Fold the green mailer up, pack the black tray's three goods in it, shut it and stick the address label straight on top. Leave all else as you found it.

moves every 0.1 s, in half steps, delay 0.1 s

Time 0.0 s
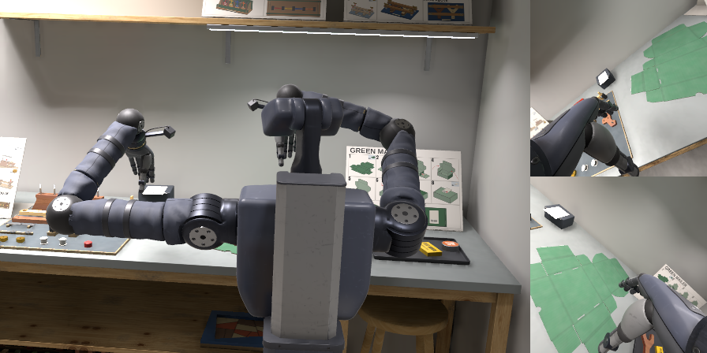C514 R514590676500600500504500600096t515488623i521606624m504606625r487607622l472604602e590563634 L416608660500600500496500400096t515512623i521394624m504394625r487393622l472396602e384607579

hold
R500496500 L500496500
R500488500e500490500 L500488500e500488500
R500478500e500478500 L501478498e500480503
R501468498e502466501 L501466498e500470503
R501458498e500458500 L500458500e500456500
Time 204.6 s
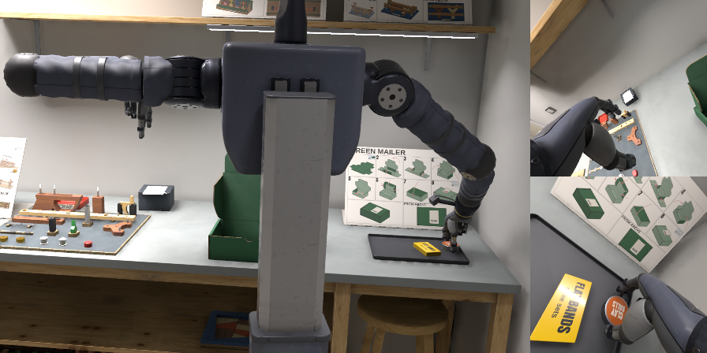C514 R655660689500600500510500600049t515512625i524574626m507575626r490540560l479540554e632572600 L414568664499598518503518402076t516499624i524408625m507408625r490459566l479461560e372525563

R479434491
R456438481
R428446471m499493498r499501499l500501499
R407452464500500500500
R394458461
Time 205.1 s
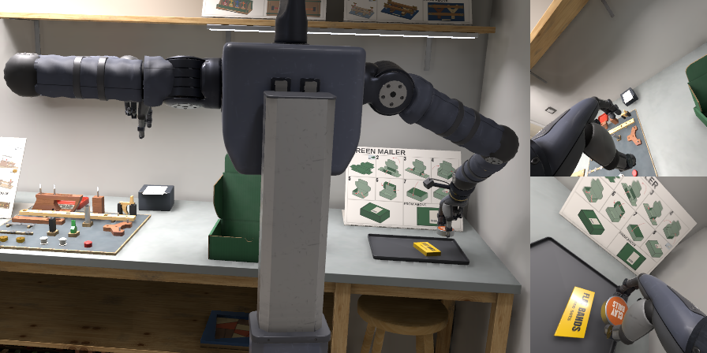C514 R646645685500600500510500600048t515512625i524574626m506575626r490541557l478541552e641559591 L414568664499598518503518402076t516499624i524408625m507408625r490459566l479461560e372525563

R389462462m500493498r500501499
R386470462
R384476461499498502500
R380486460
R378492458
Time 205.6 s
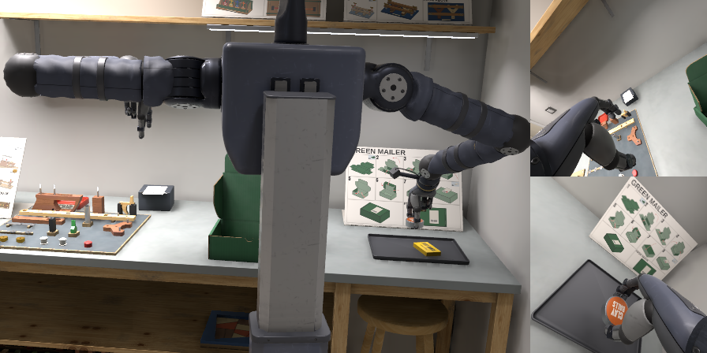C514 R616636675501600500509500600048t515511625i524574626m506575625r490542556l478541551e644553584 L414568664499598518503518402076t516499624i524408625m507408625r490459566l479461560e372525563

R377496460
R377498460
R377498460
R377498460
R374498460500498500500
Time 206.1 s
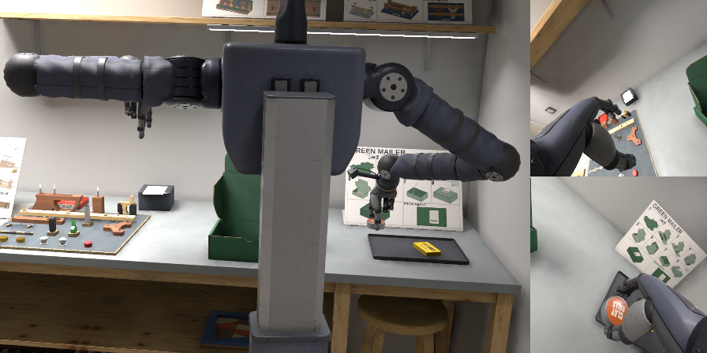C514 R584634664500600500509500600048t515511625i524574626m506575625r490542556l478541551e636571581 L414568664499598518503518402076t516499624i524408625m507408625r490459566l479461560e372525563

R374500460
R377500460e417580509
R377498463e412574512
R378498468e402568515
R380500475e395562517
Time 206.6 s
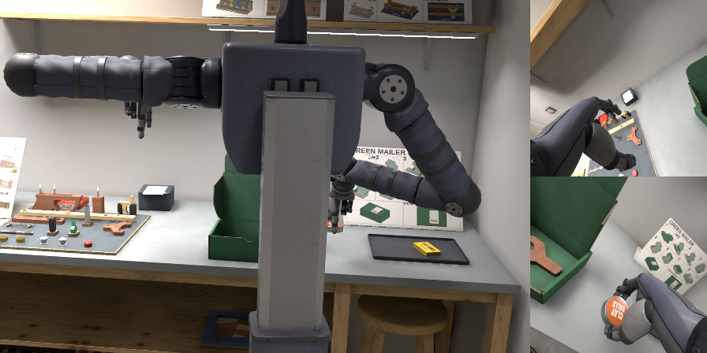C514 R550634653500600500508500600048t515511625i524574626m506575625r490542556l478541551e615594583 L414568664499598518503518402076t516499624i524408625m507408625r490459566l479461560e372525563

R382500488e393552522
R383500499499498502500e392540530
R388500513e395528535
R393500522e397518539
R399502533e402510543
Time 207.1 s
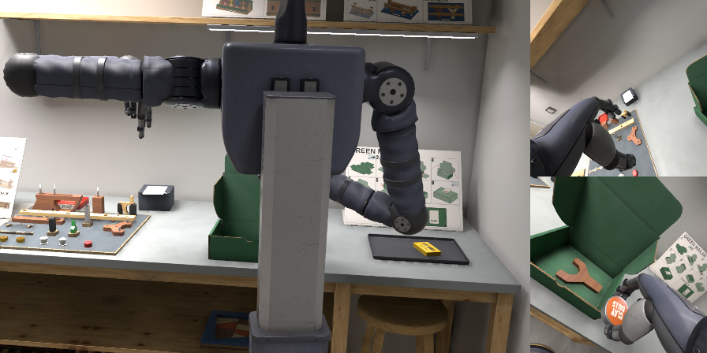C514 R519634651500600500508500600048t515511625i524574626m506575625r490542556l478541551e586606590 L414568664499598518503518402076t516499624i524408625m507408625r490459566l479461560e372525563

R404502543e406502544
R405502548e409492547
R406502550e414484550
R409504549e428472568
R416506547e446460583
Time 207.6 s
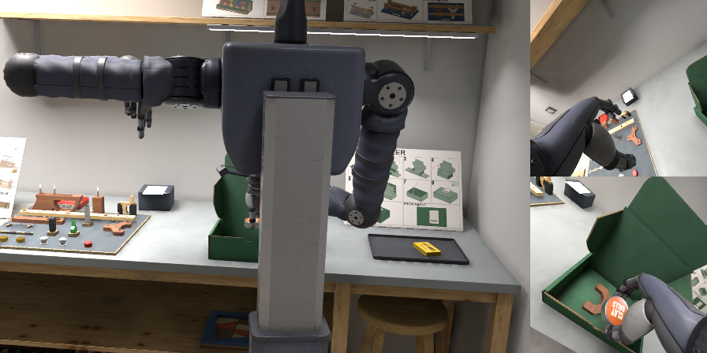C514 R492635663500600499508501600048t515511625i524574626m506575625r490542556l478541551e561606602 L414568664499598518503518402076t516499624i524408625m507408625r490459566l479461560e372525563

R442520548e469460578
R470532542e487468559
R489524525e499482533
hold
R503500500
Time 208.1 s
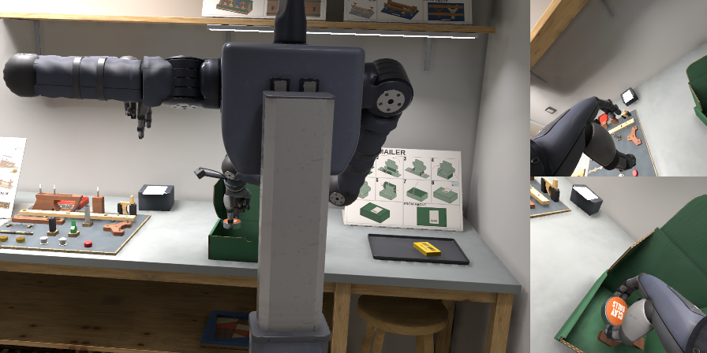C514 R478640674500600499508501600048t515511625i524574626m506575625r490542556l478541551e552597619 L414568665499598517503517402076t516499624i524408625m507408625r490459566l479461560e372525563

hold
hold
R500500500
R500518500e503498505
R501548498e506492515
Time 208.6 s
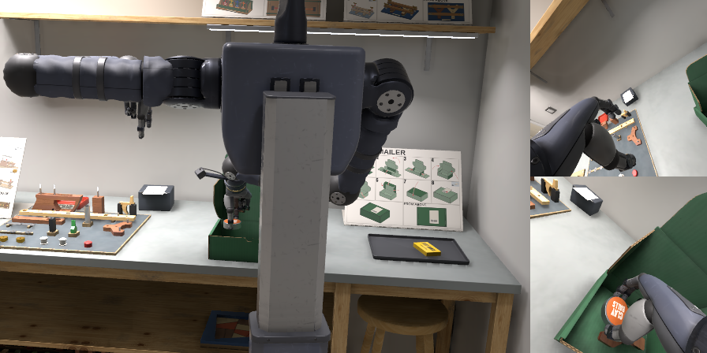C514 R478640674500600499508501600048t515511625i524574626m506575625r490542556l478541551e552597619 L414568664499598518503518402076t516499624i524408625m507408625r490459566l479461560e372525563

R503570500t500516498r500501499e508488522
R501572498e502486523
R500562500e498486522
R500548500e495486519
R500530500500500500500t500508499i500496499m500496499e495490512
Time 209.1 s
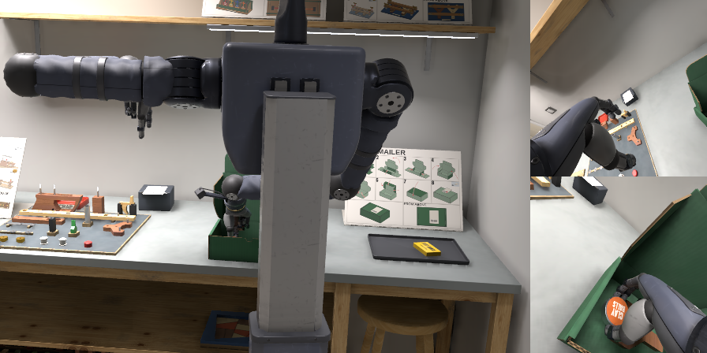C514 R478656674500600500508500600048t514512625i524574626m506575625r490543556l478541551e553594624 L414568665499598518503518402076t516499624i524408625m507408625r490459566l479461560e372525563

Rt501500500i500500501m500499500e498494506
R501502498t500499500i500502500m500502500
Rt500498500i500503500m500503500
R501500498t500497500i500504499m500504500
Rt500493500i500511500m500509500r500499502l500499502
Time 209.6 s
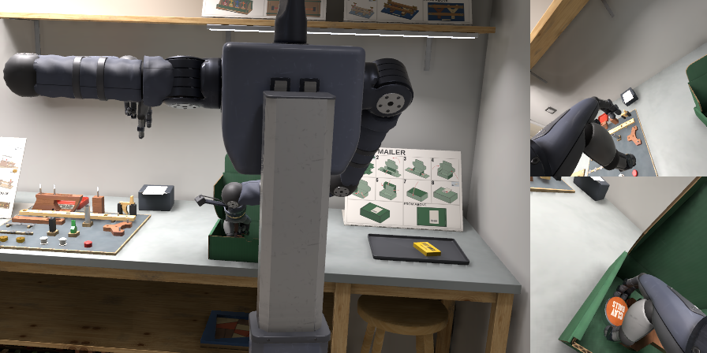C514 R479660674500600500508500600053t514509624i524576626m506577625r490543556l478541551e553593626 L414568664499598518503518402076t516499624i524408625m507408625r490459566l479461560e372525563

Rt500496500i500509500r500497503l500499504
Rt501500500r500498506l500499503
Rr500499504l501499505
Rl501499504
Rr500500502l501499504
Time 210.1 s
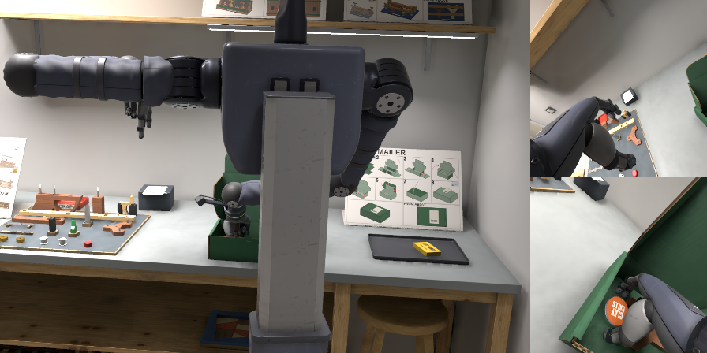C514 R478660674500600500508500600065t515506624i524586626m506586625r490540561l478540555e553593626 L414568664499598518503518402076t516499624i524408625m507408625r490459566l479461560e372525563

Rt500501500r500500502l500500502
Rr500500502
Rr500500502l500500501
Rr500500502
R500482500r500500502e505492512
R500450497e514476533
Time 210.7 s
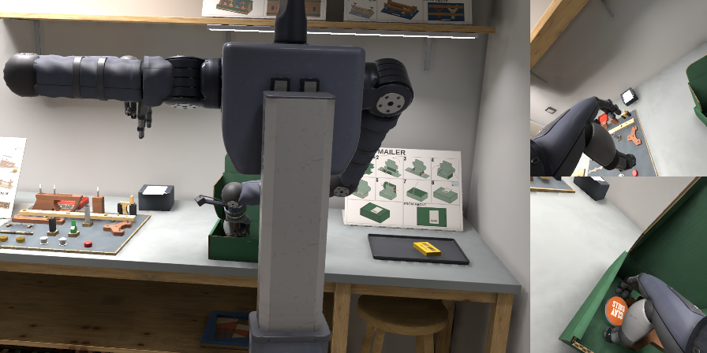C514 R479660673500600499508501600064t515507624i524586626m506586625r490540565l478539560e553593626 L414568664499598518503518402076t516499624i524408625m507408625r490459566l479461560e372525563

R501424493e522470542
R506412484500496500500e527476533
R522420471500494500500e540488521
R545438459500494500500e559496510
R569460451498494499500t500499500m500501500
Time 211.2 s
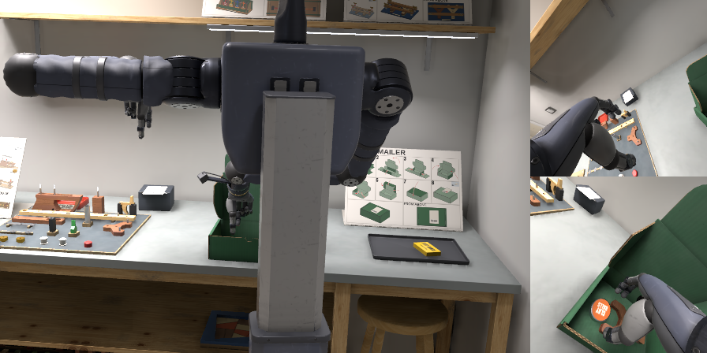C514 R481640669499600500505500600064t515507624i524586626m506586625r490540566l478539560e560587633 L414568665499598518503518402076t516499624i524408625m507408625r490459566l479461560e372525563

R589478447498494499500
R600490446i500501500
R605494447500498500500e604498478
R605494452500502500500e601490475
R606494461498510499500e597488469
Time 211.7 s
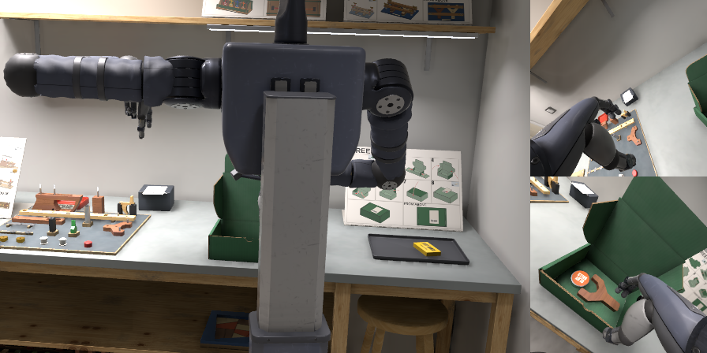C514 R506635655499600501501499600066t515506624i524587626m506587625r490540566l478539560e584588630 L414568664499598518503518402076t516499624i524408625m507408625r490459566l479461560e372525563

R610496472498520499500e588486464
R612498484498530499500e585484461
R615500497498534499500m500501500e580478460
R619500508500536500500e580468460
R622502519500534500500t500499500i500501500e582456461
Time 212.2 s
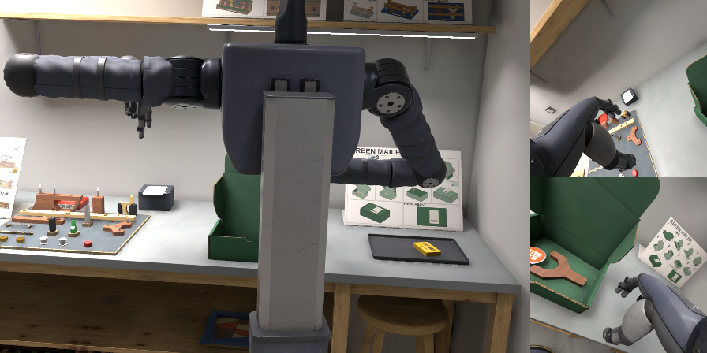C514 R536634650499600500524500597066t515506624i524587626m506587625r490540566l478539560e609584620 L414568664499598518503518402076t516499624i524408625m507408625r490459566l479461560e372525563

R623504527498532499500e578450463
R624502533500530497500m500501500e570446462
R624502536501530498500e565442463
R624504536500532500500e558442465
R625504534500532500500e551444467
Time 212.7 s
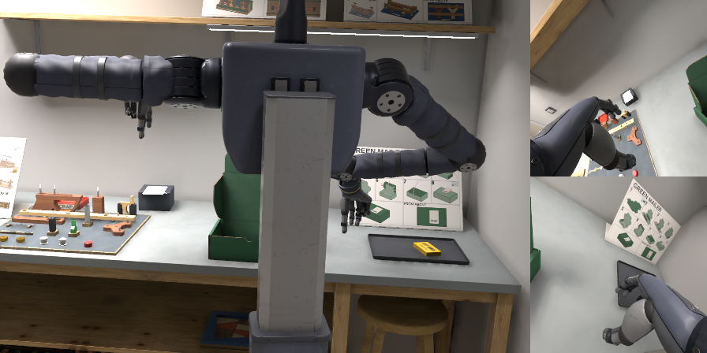C514 R569635658500600500552500586068t515506624i524588626m506588625r490540566l478539560e629570610 L414568664499598518503518402076t516499624i524408625m507408625r490459566l479461560e372525563

R624504536500532500500t500499500i500501500e540448471
R623506537500532500500e530454476
R620510540501536498500m500501500e520468485
R617516543501540498500t500499500e509482495
R614520548500544500500i500501500e501494506
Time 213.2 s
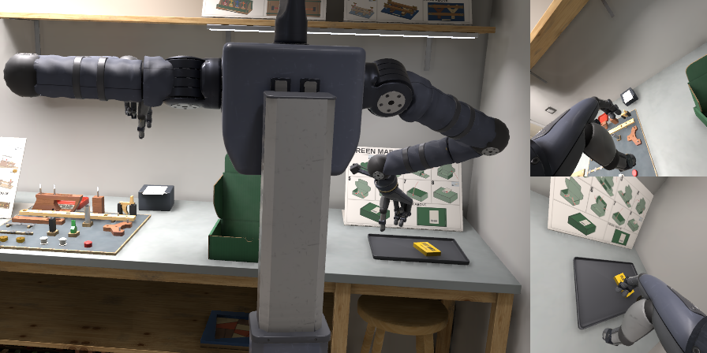C514 R602637668500600500576500565069t515505624i524589626m506589625r490540566l478539560e639557603 L414568664499598518503518402076t516499624i524408625m507408625r490459566l479461560e372525563

R611524551500548500500t500499500
R608526551501552498500t500499500m500501500
R608528551501552498500t500499500
R584522539498540499500
R540510518498520499500
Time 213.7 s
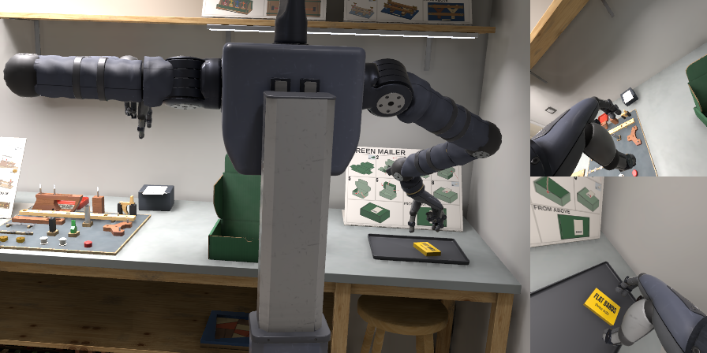C514 R632644682499600500597501525071t515504624i524590626m506590625r490540566l478539560e636560607 L414568664499598518503518402076t516499624i524408625m507408625r490459566l479461560e372525563

hold
R498498499
hold
R500512500
R500532503500504500500
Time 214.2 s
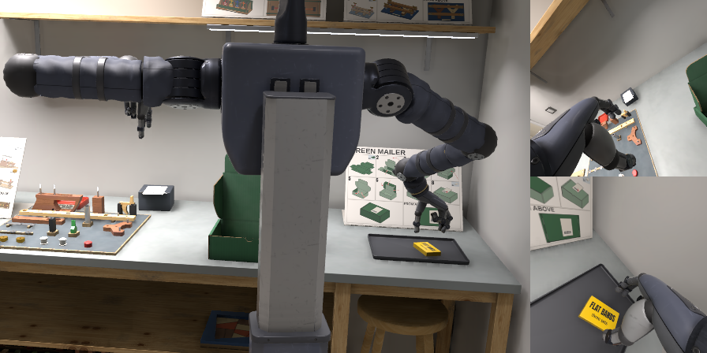C514 R635645683500600500598500520071t515504624i524590626m506590625r490540566l478539560e635561609 L414568664499598518503518402076t516499624i524408625m507408625r490459566l479461560e372525563

R503546503500506500500
R506548502500506500500
R504546501500506500500
R503546500501508498500
R503536500e481516513
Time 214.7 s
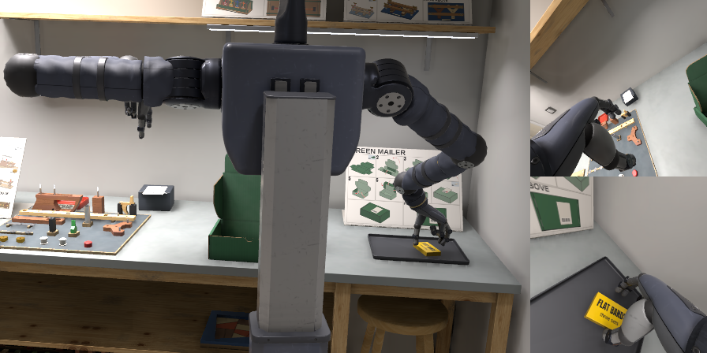C514 R636657683500600499599500515071t515504624i524590626m506590625r490540566l478539560e630567612 L414568664499598518503518402076t516499624i524408625m507408625r490459566l479461560e372525563

R502518501500502500500
hold
hold
Rt500504500i500497500m500495500
hold
Rt500504500i500497500m500495500
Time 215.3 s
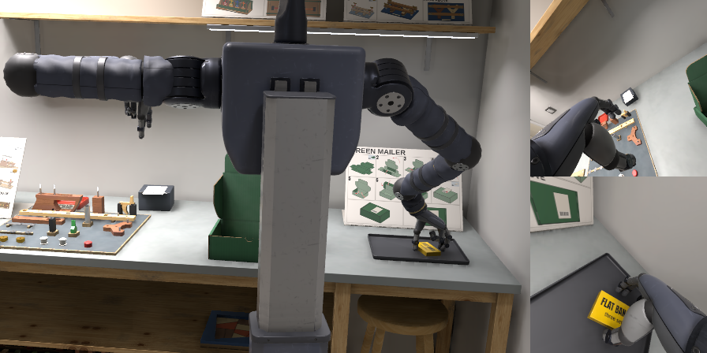C514 R636660684500600500599500513070t515504624i524589626m506589625r490540566l478539560e627570613 L414568664499598518503518402076t516499624i524408625m507408625r490459566l479461560e372525563

Rt500504500i500496500m500495500
Rt500504500m500495500
Rt500504500i500496500m500495500
Rt500504500i500496500m500495500
Rt500504500i500495500m500495500
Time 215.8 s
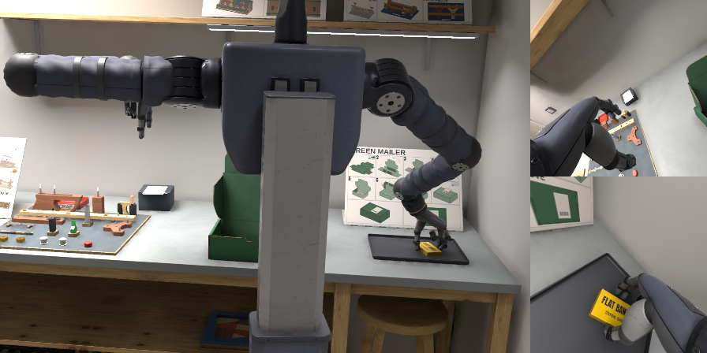C514 R636660684500600500599500513057t515510625i524584626m506581625r490540566l478539560e627570613 L414568664499598518503518402076t516499624i524408625m507408625r490459566l479461560e372525563

Rt500504500i500495500m500495500
Rt500504500i500495500m500495500
Rt500499500i500495500m501500500
Ri500494500m500501500
Ri500494500
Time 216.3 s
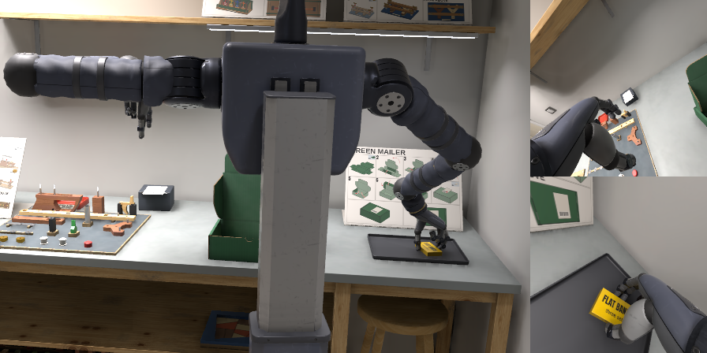C514 R636660684500600500599500513048t515513625i524576626m506576626r490540566l478539560e627570613 L414568664499598518503518402076t516499624i524408625m507408625r490459566l479461560e372525563

Rt500502500i500498500m500499500
Rt500508499i499498499m500496499r500500499l500500499
Rt501512499i499497499m500495499r500500497l501500497
Rt501510499i499496499
Rt501510499i500494499m500495499r500500497l501501497
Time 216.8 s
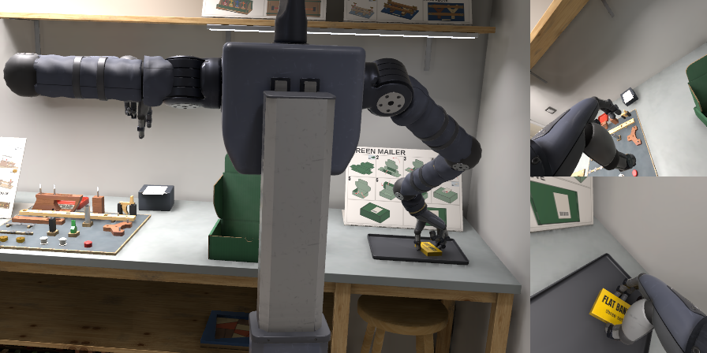C514 R636660684500600500599500513046t515514624i524574626m506576625r490540564l479539558e627570613 L414568664499598518503518402076t516499624i524408625m507408625r490459566l479461560e372525563

Rr500500497l501500497
Rt500509499
Rr500500497l500500498
hold
Rr500501497l500500498
hold
Rl500501498
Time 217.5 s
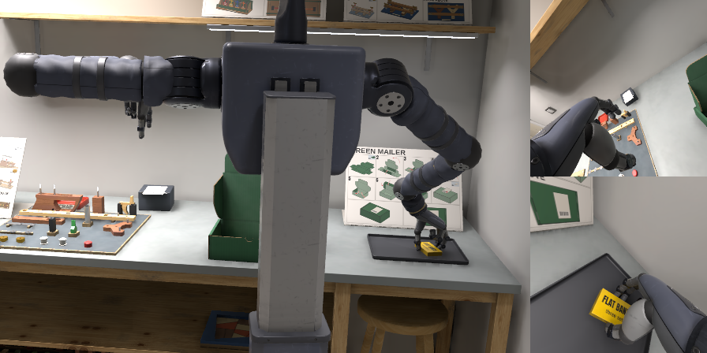C514 R636660684500600500599500513046t515514624i524574625m506575625r491541558l479540553e627570613 L414568664499598518503518402076t516499624i524408625m507408625r490459566l479461560e372525563

Rr499501499
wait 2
R499470502t501509499r500501499l500501499
R496442499500498500500
R481432492500490500500
R457436483500478500500
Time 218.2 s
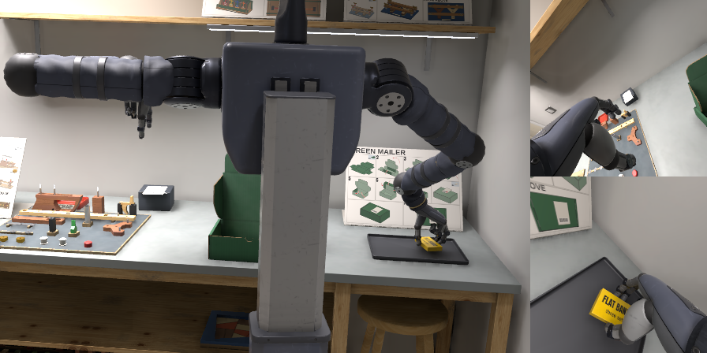C514 R635654684500600500599500514046t515514624i524574625m506575625r490542556l478541551e630567612 L414568665499598517503518402076t516499624i524408625m507408625r490459566l479461560e372525563

R431440471500466500500
R410446464500456500500
R398456459499454502500
R393464460499456502500e512484489
R388474459499458502500e502496501
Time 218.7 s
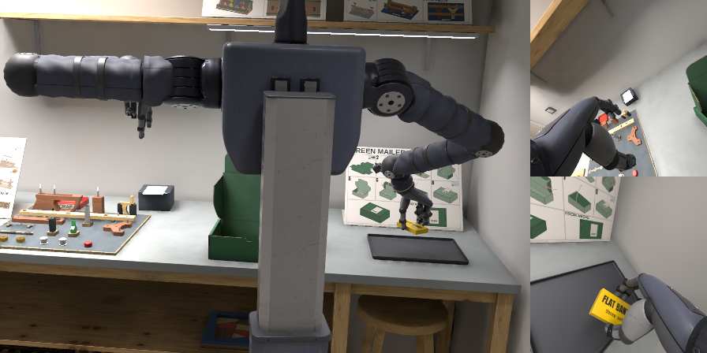C514 R616639676500600500590500544046t515514624i524574625m506575625r490542556l478542551e638558605 L414568664499598518503518402076t516499624i524408625m507408625r490459566l479461560e372525563

R384482461500462500500e491514508
R380492460500464500500e480528515
R376498459499466502500e472538521
R376498459499466502500e464546525
R377498460500468500500e456552528
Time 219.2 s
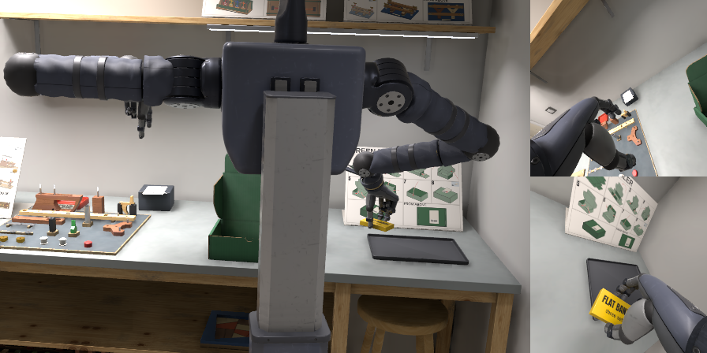C514 R585635665500600500569500573046t515514624i524574625m506575625r490542556l478542551e634563608 L414568664499598518503518402076t516499624i524408625m507408625r490459566l479461560e372525563

R377500460500468500500e449554530
R377500460499466502500e442554532
R379498461499466502500e433552533
R378498466500468500500e426550535
R378498474500470500500e417546537
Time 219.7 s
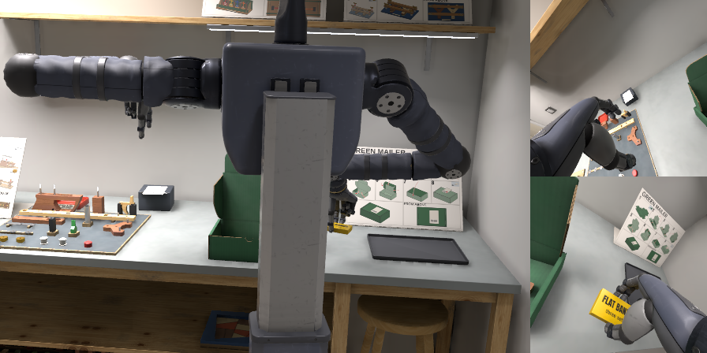C514 R552634654500600500543500590046t515514624i524574625m506575625r490542556l478542551e620577616 L414568664499598518503518402076t516499624i524408625m507408625r490459566l479461560e372525563

R382500485499470502500e414538538
R386500499499472502500e415528539
R392500514500476500500e414520538
R402502533502482501500e420510537
R414504550500488503500
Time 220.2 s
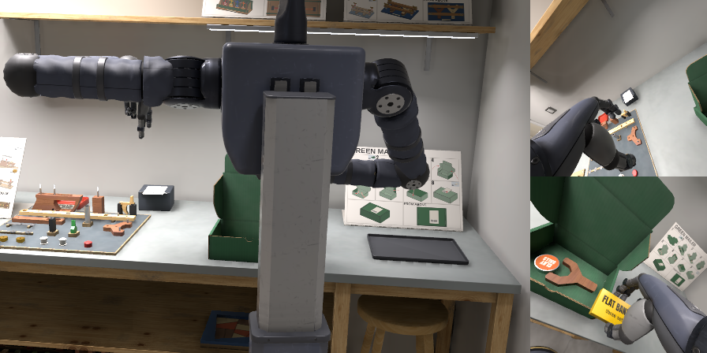C514 R520634652501600500518500598046t515514624i524574625m506575625r490542556l478542551e597587626 L414568664499598518503518402076t516499624i524408625m507408625r490459566l479461560e372525563

R431506564499494502500
R443510572
R462522564
R480530549
R495522527e489496507
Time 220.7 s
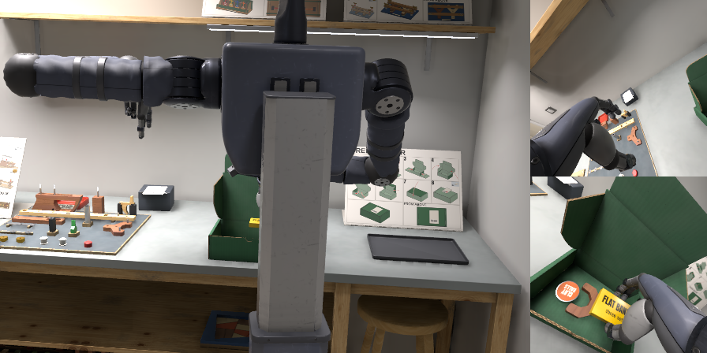C514 R502637668500600499513501599046t516514624i524574625m506575625r490542556l478542551e580587633 L414568665499598518503518402076t516499624i524408625m507408625r490459566l479461560e372525563

R501508508
hold
hold
hold
hold
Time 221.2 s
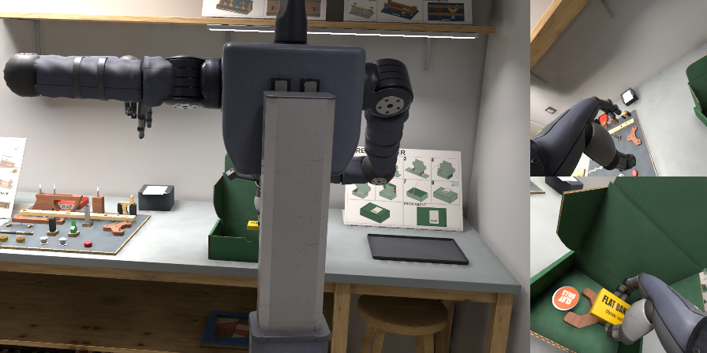C514 R502640671500600500513500599046t516514624i524574625m506575625r490542556l478542551e579586634 L414568664499598518503518402076t516499624i524408625m507408625r490459566l479461560e372525563

R498532499
R498562499
R500564497
R500548497
R501534498e494504495
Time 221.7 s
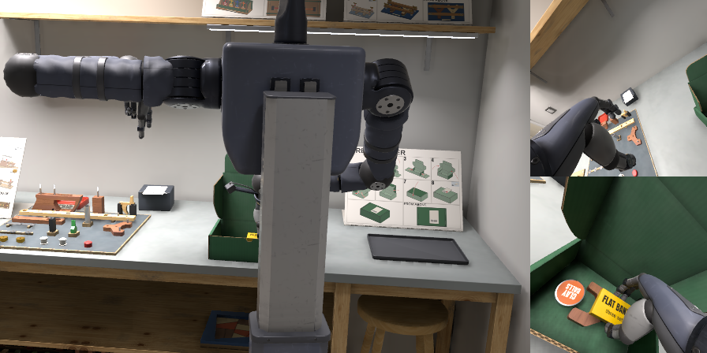C514 R501651671500600499513501599046t516514624i524574625m506575625r490542556l478542551e577589631 L414568664499598518503518402076t516499624i524408625m507408625r490459566l479461560e372525563

R501524498t501507499i499496499m500497499r500501500
R500512500t500502500i500499500m500499500r500501500
Rt500499500i500501500m500501500r500499500
Rt500498500i500502500m500502500r500499500
Rt500497500i500504500m500504500
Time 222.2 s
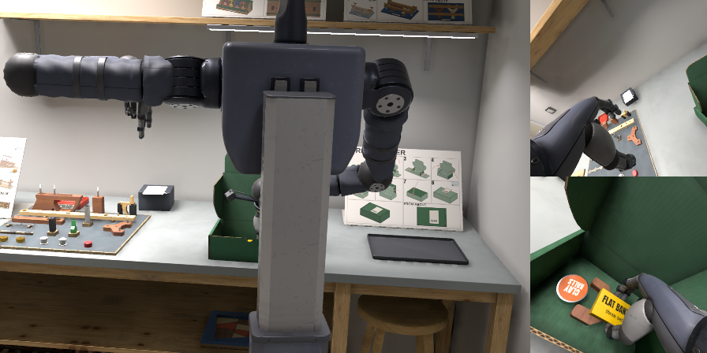C514 R501655671500600500513500599048t516512624i524575625m506576625r490542556l478542551e576590630 L414568664499598518503518402076t516499624i524408625m507408625r490459566l479461560e372525563

Rt500496500i500504500m500505500
Ri500508500m500507500r500500503l500499504
R502500501t500499500i500506500m500505500r500499504l500499503
Rr500499507l501498506
Rt500501500l500499503
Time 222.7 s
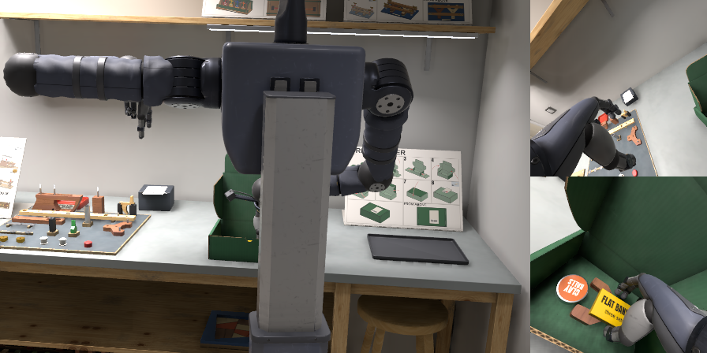C514 R501655671500600500513500599060t515509624i524583625m506583625r490541559l478540554e576590630 L414568664499598518503518402076t516499624i524408625m507408625r490459566l479461560e372525563

Rr500499504l500500503
Rr500500502l500500502
Rr500500502
hold
Rl501500501
R500494500r500500501
R498466499
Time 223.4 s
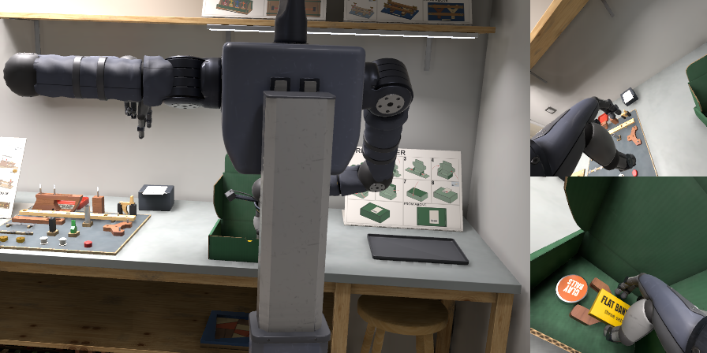C514 R501655671500600500513500599059t515509624i524584625m506584625r490540566l479539559e576590630 L414568664499598518503518402076t516499624i524408625m507408625r490459566l479461560e372525563

R500436497t500501500
R502420488503498500500e516482518
R504414483504494498500t500503500i500497500m500497500e519478521
R515404489510482498500t500505500i499498500m500498500r500500499e536470522
R528394500516472500500t500503500i500497500m500497500r499500500e558458525
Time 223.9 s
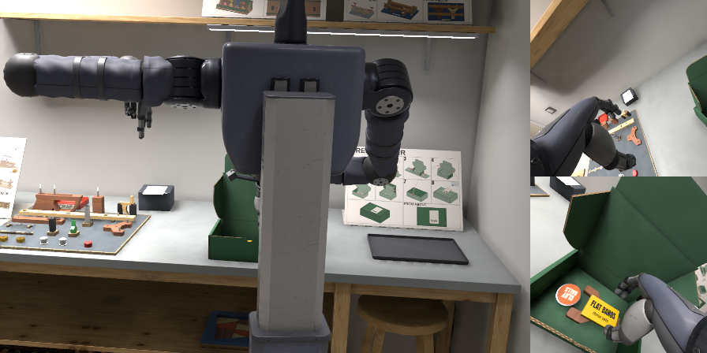C514 R502637668500600502509498600056t516511624i524582625m506583625r490540566l479539559e580586633 L414568664499598518503518402076t516499624i524408625m507408625r490459566l479461560e372525563

R542392506518468500500t500504500i500498500r500500499e574448523
R549394510517468501500t499500500i500499500m500499500r500500501e582442517
R554402511514470502500e586440506
R554416511514474502500e583442497
R542438509512482502500t500499500
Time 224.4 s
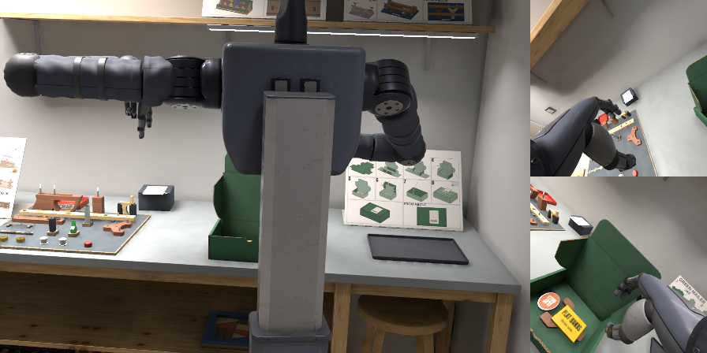C514 R514609671497598518481482597052t515514624i524580625m506581625r490540566l479539559e599573638 L414568665499598518503518402076t516499624i524408625m507408625r490459566l479461560e372525563

R529460506506488502500
R513480503r500500499
R504494501
hold
hold
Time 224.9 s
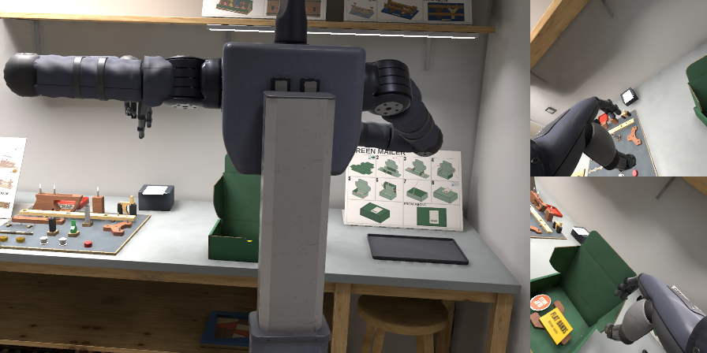C514 R519601672494597521474478594052t515513624i524580625m506581625r490540566l479539559e610566636 L414568664499598518503518402076t516499624i524408625m507408625r490459566l479461560e372525563

hold
B500500497
B500500491
B500500483
B500500475
L503500503 B500500469
